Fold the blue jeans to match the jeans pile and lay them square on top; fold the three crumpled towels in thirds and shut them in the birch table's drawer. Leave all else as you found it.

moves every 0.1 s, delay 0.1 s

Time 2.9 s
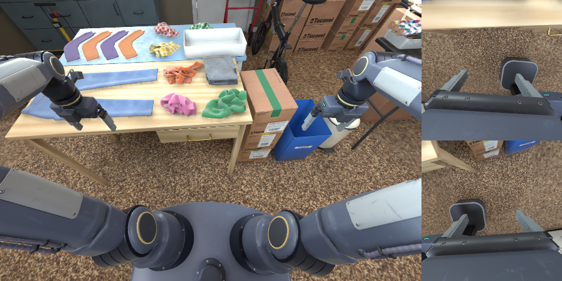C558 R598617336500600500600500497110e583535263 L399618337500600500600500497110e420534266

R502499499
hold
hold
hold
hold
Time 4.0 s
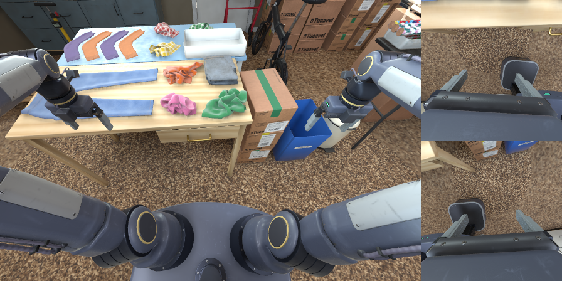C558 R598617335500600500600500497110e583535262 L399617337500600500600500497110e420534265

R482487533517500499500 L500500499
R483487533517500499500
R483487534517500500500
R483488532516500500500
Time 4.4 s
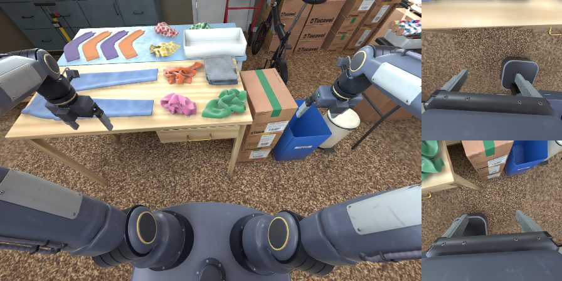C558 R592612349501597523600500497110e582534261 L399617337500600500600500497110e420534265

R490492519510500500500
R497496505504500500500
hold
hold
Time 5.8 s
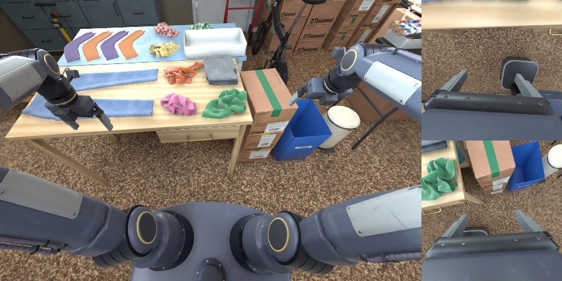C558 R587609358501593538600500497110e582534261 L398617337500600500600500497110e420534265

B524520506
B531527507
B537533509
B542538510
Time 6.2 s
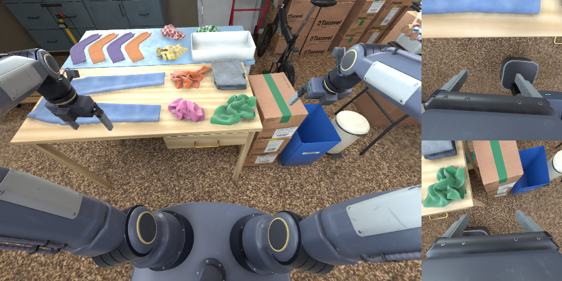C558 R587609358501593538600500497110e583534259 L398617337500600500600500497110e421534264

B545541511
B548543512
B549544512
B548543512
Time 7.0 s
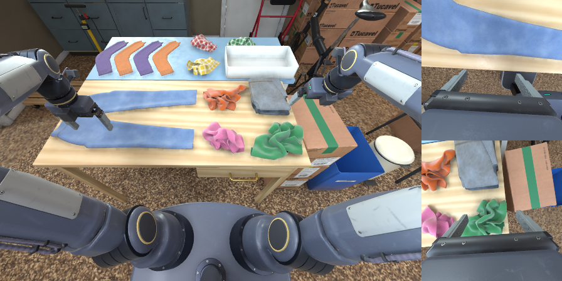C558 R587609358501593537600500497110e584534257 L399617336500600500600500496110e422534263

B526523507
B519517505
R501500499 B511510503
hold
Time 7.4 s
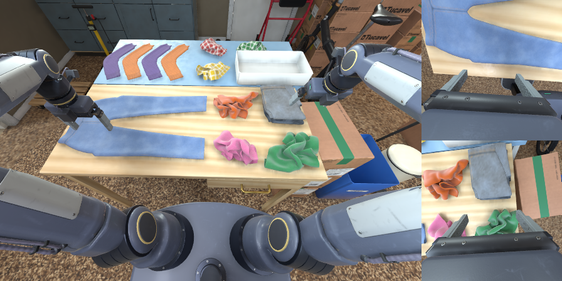C558 R587609358501593537600500496110e583534259 L399617336500600500600500497110e421534264

hold
hold
B501504500
B502513500
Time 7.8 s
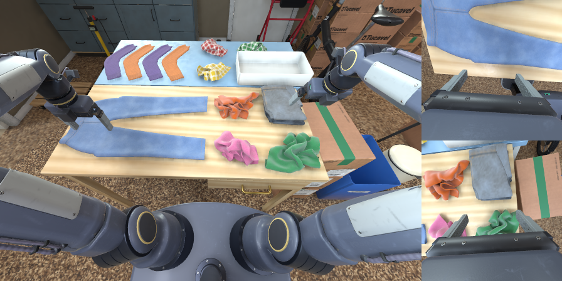C558 R587609358501593538600500497110e582534261 L398617337500600500600500497110e420534265

B502523500
B503533500
B504543500
B505550500
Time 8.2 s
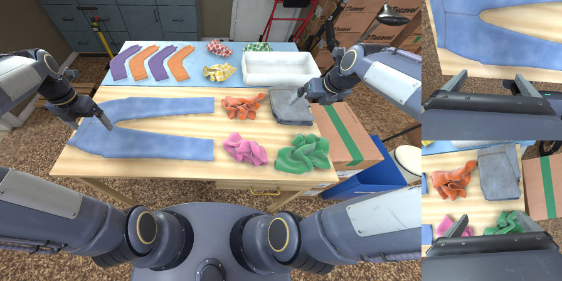C558 R587609358501593538600500497110e584534261 L398617337500600500600500497110e421534265

B506558500
B507561500
B507563500
B507565499
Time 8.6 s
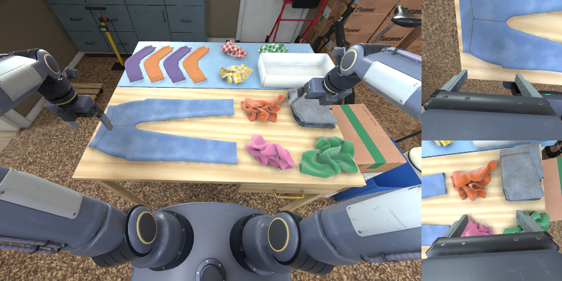C558 R587609358501593537600500497110e582534261 L399617337500600500600500497110e420534265

B506565499
B506560500
B506556500
B505550500
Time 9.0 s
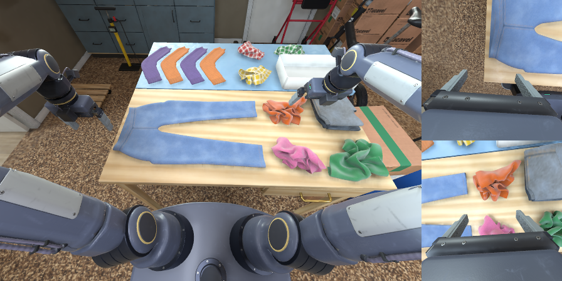C558 R587609358501593537600500496110e583534261 L399617337500600500600500496110e420534265

B504540500
B503531500
B502521500
B501510500
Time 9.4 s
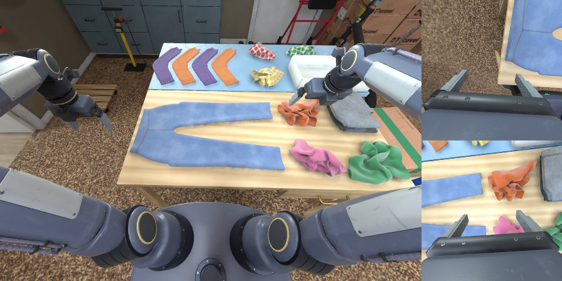C558 R587609358501593537600500497110e584534260 L399617337500600500600500497110e421534265

hold
hold
hold
hold
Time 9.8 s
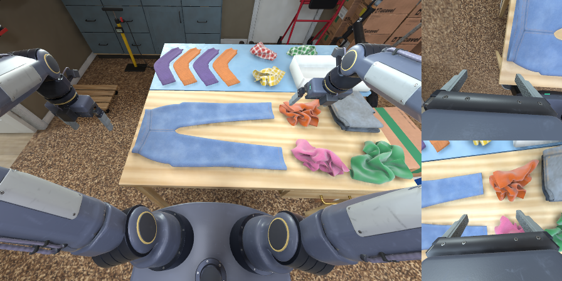C558 R587609358501593537600500496110e582534261 L399617337500600500600500496110e419534265

R497500504499495499496 L503500506500505500496
R495500508497490498491 L508499512500511500491
R493501511496487498500 L509500516500513500500
R493501511496486498486 L509500516500514500486
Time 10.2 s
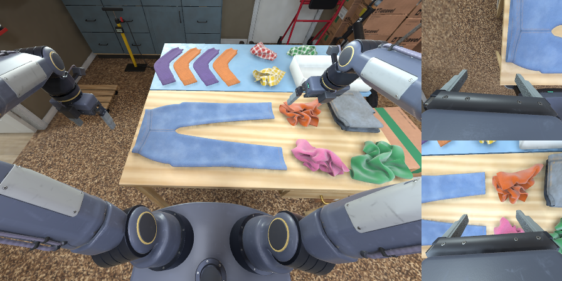C558 R586609360500594535600499504110e582535264 L400617340500600500599500489110e419535268

R493502511496486497500 L510501516500515500500
R493503512496486497494 L510501517501515500494
R493504513496485497500 L511502518501515500500
R493505513496484497494 L512503519500516500494
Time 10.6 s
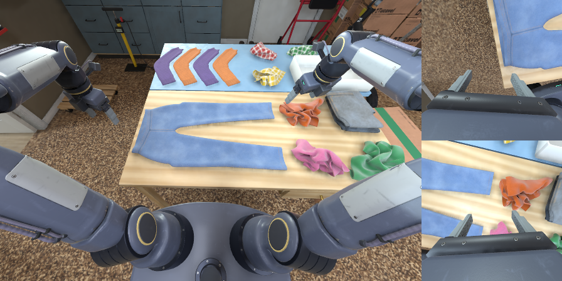C558 R582611367496596528596495529090e584537272 L405618348500600500593500464090e419536274

R493505514496484497500 L512503519500516500500
R493506514496484497494 L513504520500517500494
R493507514495483497500 L513504521501517500500
R494508515495483497494 L514505521501517500494
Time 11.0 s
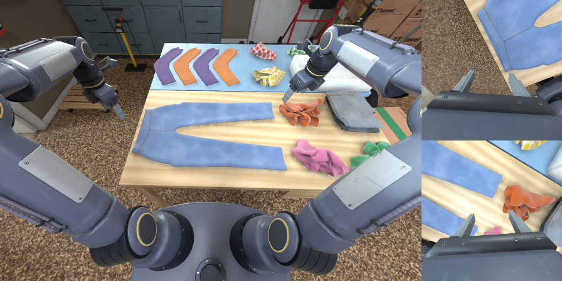C558 R579614373495598520585494552078e584541283 L411620357500600499581500441078e419539282

R494509515496483497500 L514506521500517500500
R494510515496483497494 L514507521500517500494
R494510515495483496500 L515507521501518500500
R494511515495483496494 L515507521501517500494
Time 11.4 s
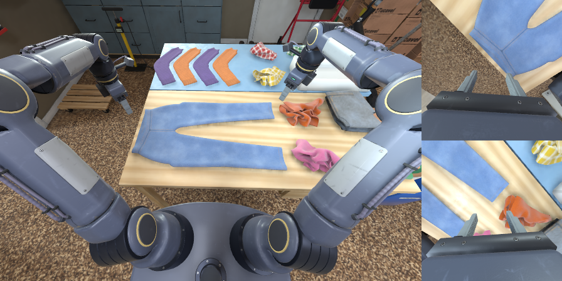C558 R577617379495599512570495571066e584547294 L416622366500600499565500424066e419543291

R495512515496483497500 L514508521500517500500
R495512515496483497494 L514509520500517500494
R496512515496484497500 L514509520501517500500
R496513514496485498495 L514510519501516500495
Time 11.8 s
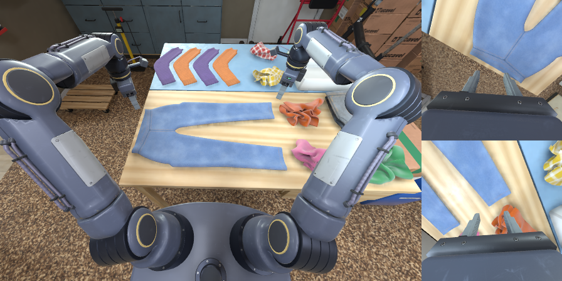C558 R574623386498600504549498587054e581555306 L422626376500600500543500410054e420548300

R497518514498484498500 L514514519500516500500
R496523515500484499495 L514519519500516500495
R496527514501485500500 L514523518500515500500
R497530513500485500496 L514526517501514500496
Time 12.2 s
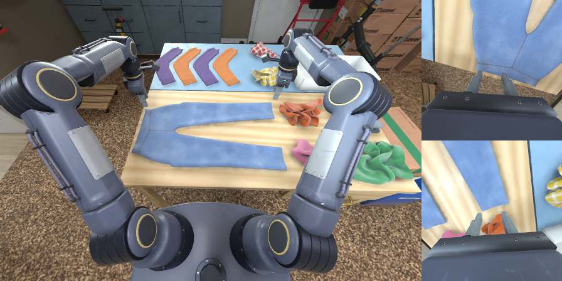C558 R573632394500600500524500597044e578564315 L429634385500600500516500401044e422554309

R498532513500486500500 L513528516501514500500
R498529512501488500500 L512526514500513500500
R499517506501493500500 L507515508500507500500
L502504502501502500500
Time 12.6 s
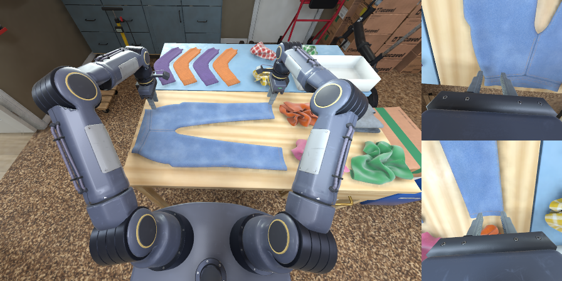C558 R571646399500600500504500600040e577573321 L435646392500600499497499400040e424562317

R500499499
R500499499
hold
hold
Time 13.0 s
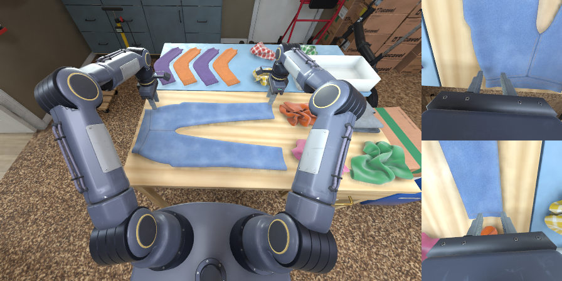C558 R572646400500600500504500600040e577574322 L435646392500600500496500400040e424563318

R500498499
hold
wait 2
R500500499 L500500500
R500502499 L500502501
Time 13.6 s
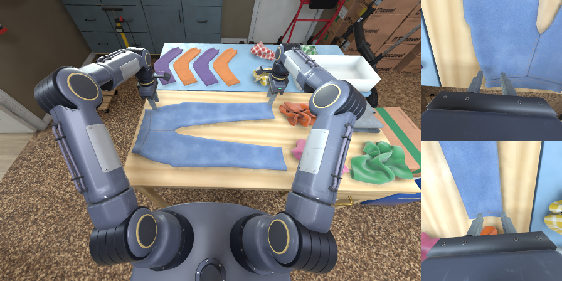C558 R572646400500600500504500600040e577574322 L435646393500600500496500400040e424563318

R500504499 L499504502
R500505499 L499504502
R500505499 L499505501
R500505499 L500505501
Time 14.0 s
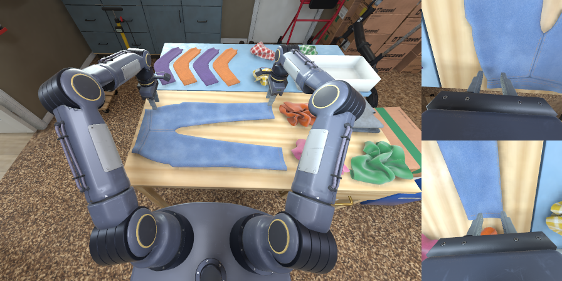C558 R571647400500600500504500600040e577575322 L435648394500600500496500400040e424565319

R500505499 L500504501
R500505499 L500504500
R500504499 L500504499
R500504499 L500505499
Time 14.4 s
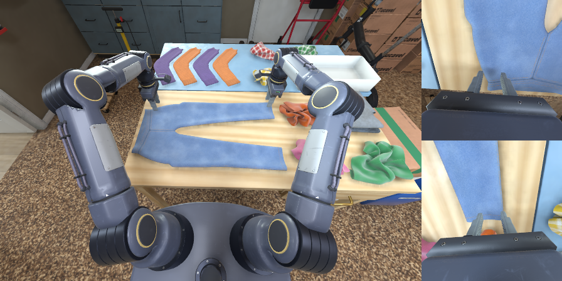C558 R571650400500600500504500600040e577576323 L434650394500600500496500400040e425566320

R500505499 L500505499
R500506499 L500505499
R500505499 L500505499
R501504499 L500505499
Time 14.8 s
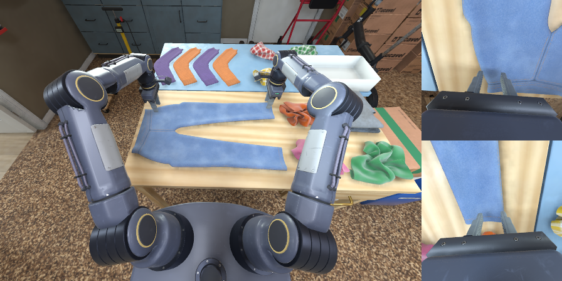C558 R571653400500600500504500600040e577577323 L434653394500600500496500400040e424567321

R501505499 L500504499
R500505499 L500504499
R500505499 L500505499
R500504499 L500505499
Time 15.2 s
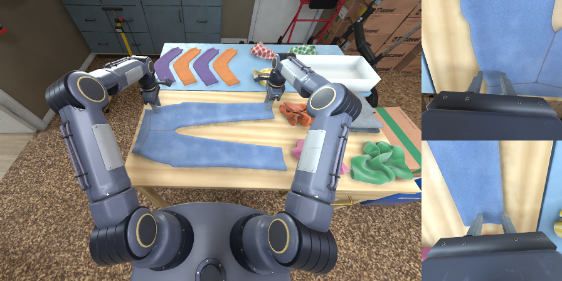C558 R571655400500600500504500600040e578578323 L434655394500600500496500400040e424568321

R500504499 L500504499
L500503499
hold
hold
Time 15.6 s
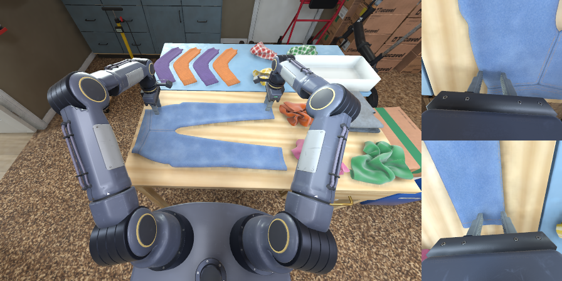C558 R572657400500600500504500600040e578579324 L434657394500600500496500400040e424569322

hold
R500500498
R500502499 L500501499
R500503499 L500502499
R500503499 L500503499
R500502499 L500502499
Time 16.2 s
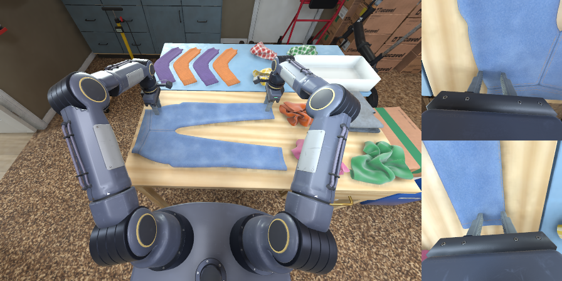C558 R572658400500600500504500600040e578579324 L434658394500600500496500400040e424569322

R500502499 L500502499
R500503499 L500503499
R500503499 L500503499
R500503499 L500503499
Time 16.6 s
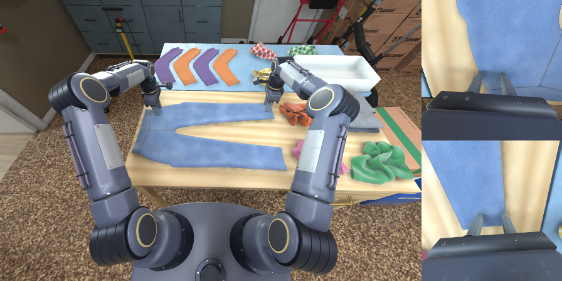C558 R572659400500600500504500600040e578579324 L434659394500600500496500400040e424570323

hold
hold
hold
R500503499500499500494 L500503499500500500495
L500502499
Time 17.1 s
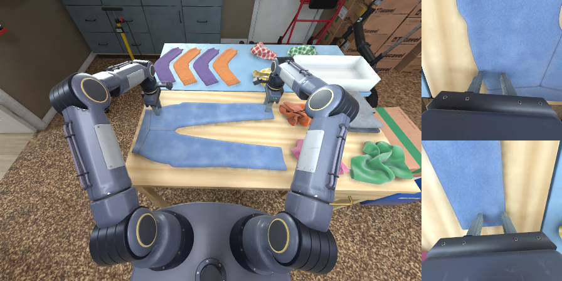C558 R572659400500600500504500600040e578580325 L434659395500600500496500400040e424570323

L500502499500500500495
hold
hold
R500502499
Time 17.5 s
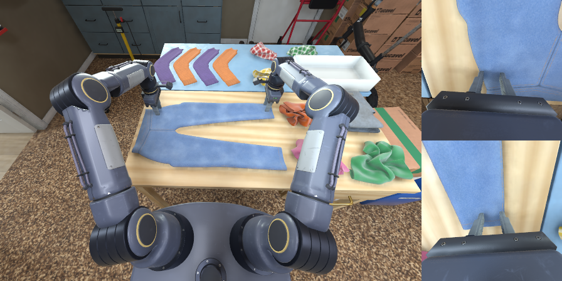C558 R572659400500600500503500600035e578580325 L434659395500600500496500400036e424570323

R500502498500500500495 L500502499500500500494
L500502498
R500502497500500500494 L500502497501500500490
R500502496 L500502496
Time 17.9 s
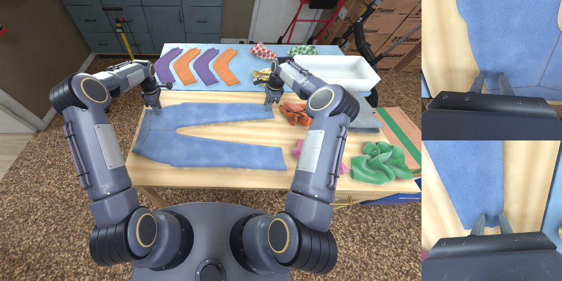C558 R571659400500600500503500600025e578579324 L434659394500600500496500400027e424570323

R500503496500500500495 L500502497500500500493
L500502496
R500503497499500500495 L499502497500500500495
R500502496 L499503497
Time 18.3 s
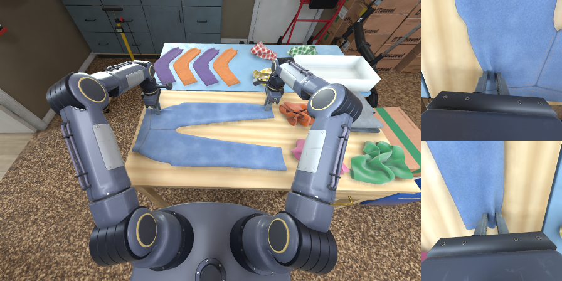C558 R571659399500600501503499600020e578579324 L435659394500600500496500400019e424569322

R500502496500500500495 L499503497500500500494
R500503496 L499502496
R501503496500500499496 L499502496500500500496
R501502496 L499503496
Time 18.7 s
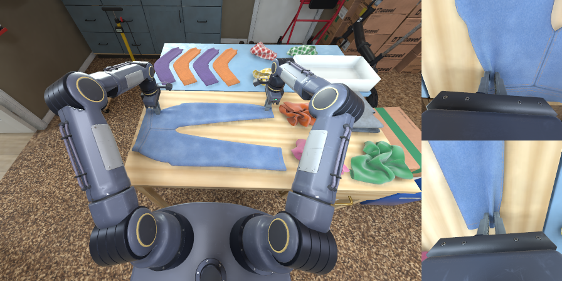C558 R571659398500600501503499600009e579578323 L435659393501600500496500400010e423568322

R500502496499500500500 L499503496500500501495
R500503496 L499502495499500501495
R501503496 L499502495
R501502495 L499503496
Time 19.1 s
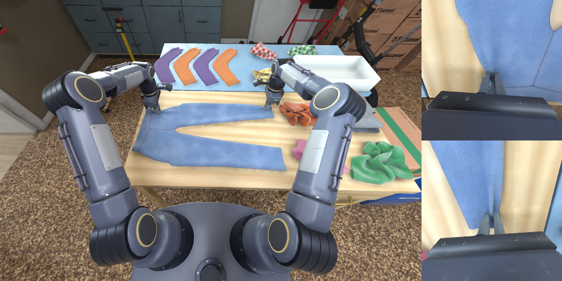C558 R571659398500600500503500600009e579577323 L435659392500600500496500400009e423567321

L499503496
R500503497
L499502497
hold
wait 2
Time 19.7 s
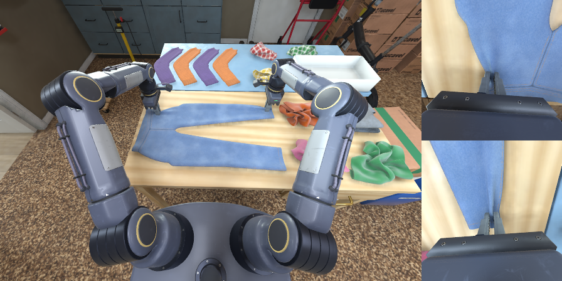C558 R571659397500600500503500600009e579576322 L435659391500600500496500400009e423567321

R501493495500500500500 L499496496500500500500
R501483492501500500500 L498490494501500500500
R501477491502501500500 L498485492502500500500
R500476490503500500500 L499483492502500500500
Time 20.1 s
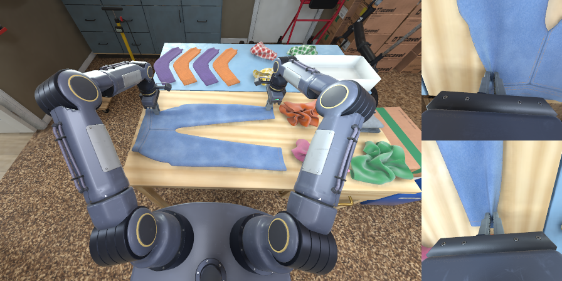C558 R571654395500600501504499600007e580573320 L434656390501600502496502400009e423565319

R500476488503500499500 L499483491503499501500
R500477487503500499500 L499483490503499501500
R500477484504500500500 L499483488504500500500
R500477482505500500500 L499483486506500500500
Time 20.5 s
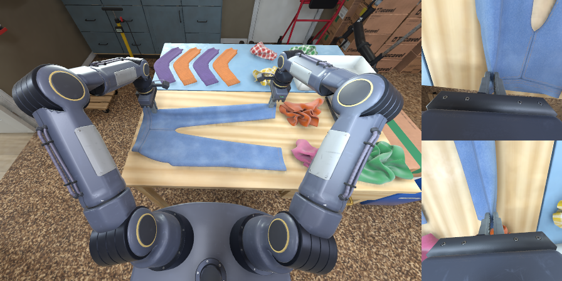C558 R571644390501600506504494600007e582564313 L434649386500600506497506400009e422558313

R500477479506500500500 L499483484507500500500
R500479476507500500500 L499484483506500500500
R500483475507500500500 L499487482506500500500
R500486474507500500500 L498489481507500500500
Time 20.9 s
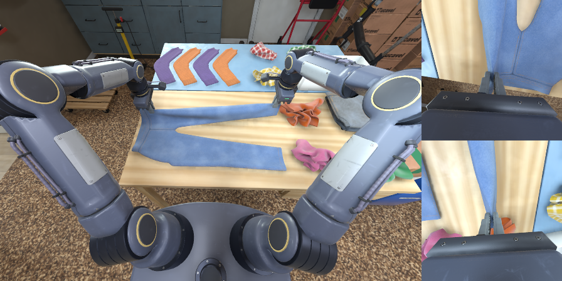C558 R571635381501599516504484599007e584552300 L434642379500599516497516401009e420550303

R499489474507500499500 L498492481508500499500
R499491475507500499500 L499494482508500499500
R500493475508500500500 L499495482507500500500
R500494474508500500500 L499496482507500500500
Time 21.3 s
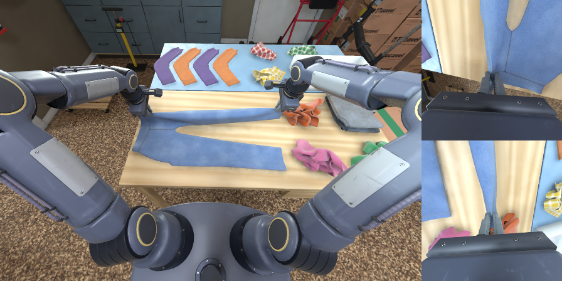C558 R571631370501596527503473596006e585543285 L433639372501596527497527404009e418543291

R499495474507500500500 L499497482508500500500
R499496475507500500500 L499497482507500500500
R500497477506500500500 L500497483506500500500
R500498479505500499500 L500498485506500500500
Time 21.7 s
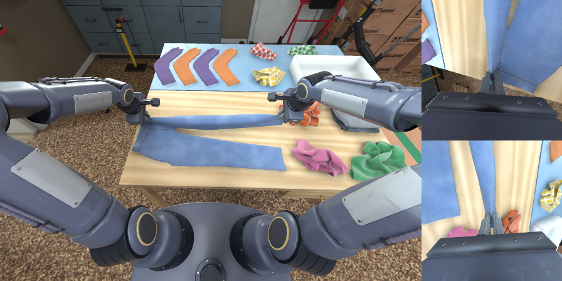C558 R570629359501592538504462592006e584537271 L433638364501593538497538407008e418539281

R500499487503500499500 L499498491
R500499495501500500500 L499499496501500500500
L500500499
hold
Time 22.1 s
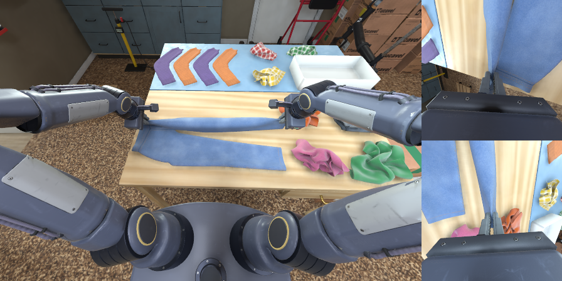C558 R570629355502591542503458591006e583535264 L433638361502591542497542409008e419537276

hold
hold
hold
hold
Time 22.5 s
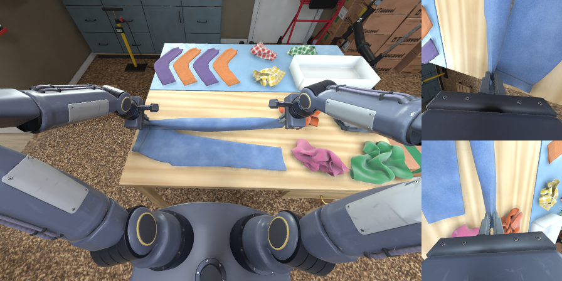C558 R570629355502591542503458591006e583535264 L433638361502591542497542409008e419537276

hold
hold
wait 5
R499503493501500500500 L499500495502500500500
R499507487502500500500 L500501490504500500500
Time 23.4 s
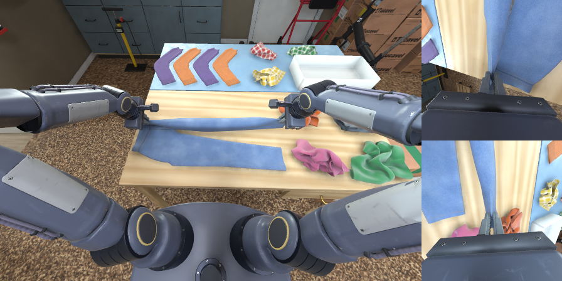C558 R570629355502591542503458591006e583535264 L433638361502591542497542409008e419537276

R499509484503500500500 L500502487505500500500
R499510483503500500500 L500503487506500500500
R498511483503500500500 L500505487506500500500
R499512483503500500500 L500505486506500500500
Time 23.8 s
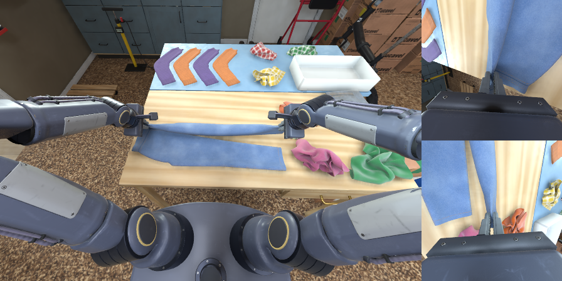C558 R569634348501589545503455589006e583535261 L433639356502587549497549413008e419535271

R499514483503500499500 L499506486506500500500
R499514483503500499500 L499507487506500500500
R499511487502500500500 L499506491504500500500
R500508492 L500504493502500500500
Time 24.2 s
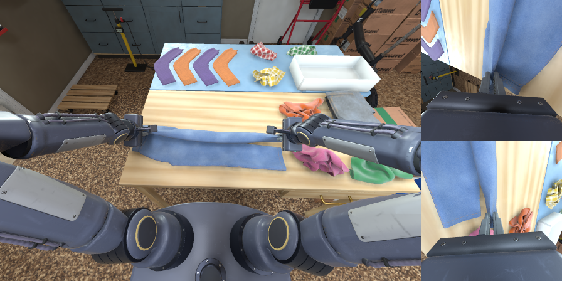C558 R569640341502587549503451587006e582534258 L433642351502583556496556418008e421534268

R500507494501500500500 L500504494502500500500
R500506494 L499505493502499500500
R500506493501500500500 L500505494502499500500
R500508491502500500500 L500507493503500500500e492503502
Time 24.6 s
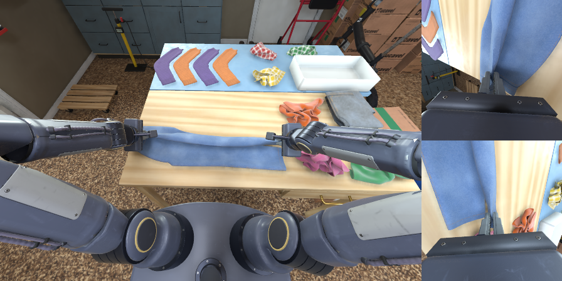C558 R569643339502586550503450586006e582534259 L433645348502581558497558419008e422534268

R500510489 L499508492504500500500
R500511488502500500500 L500509491505500500500
R500513486 L500509491505500500500
R499513484501501499500 L500510490504500500500e483509504
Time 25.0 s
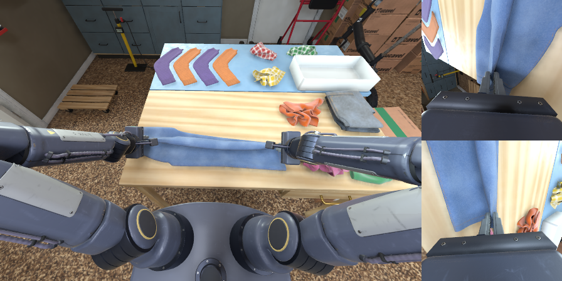C558 R569648334502585553503447585006e582534260 L433648345502578563497563422008e417536269

R500512483501501500500 L500511490503500500500e478512503
R500511483502500500500 L499509490502500499500e476513501
R500510483 L500508491502500499500e476514500
R500508485 L500508492502500500500e478514500
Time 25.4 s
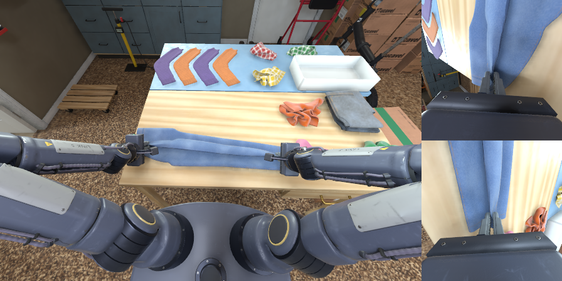C558 R569654327502584554503446584006e584535262 L433653341503575566497566425008e408541271

R500504491 Le487509500
R500501496
R500500499
hold
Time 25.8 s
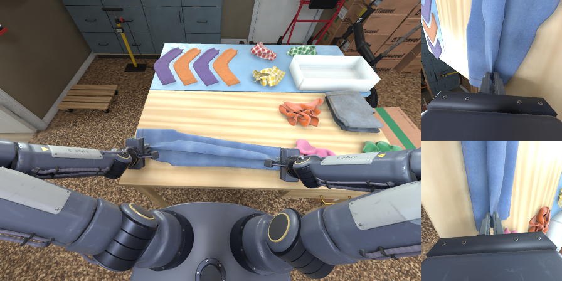C558 R568655324502584554503446584006e585536262 L433655340503574567497567426008e402545271

hold
hold
R501499499499500500503 L499499498498500500504
R501498498497500500512 L499498498496500500510
R501498498496500500500 L500498497494500501500
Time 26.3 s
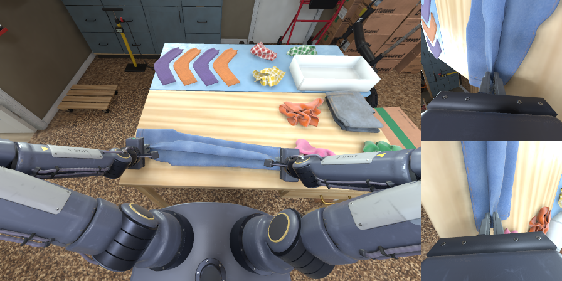C558 R569655324502584553503447584006e585536262 L432655340503575566497566425008e403544270

R500498498495500500521 L500498497493500501514
R500498498495500500500 L500497498494500500500
R500497499495500501508 L500497498494500500507
R500497499496500501500 L500497498494500500500
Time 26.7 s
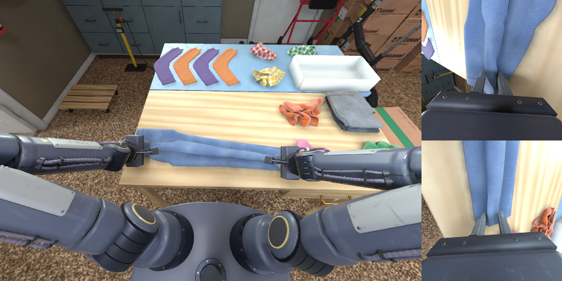C558 R569655323502588547503452588027e583535260 L432654339502581559497559419027e409540269

R500498499497499500500 L500497499495500500500
R500499499498499500500 L501498499
hold
hold
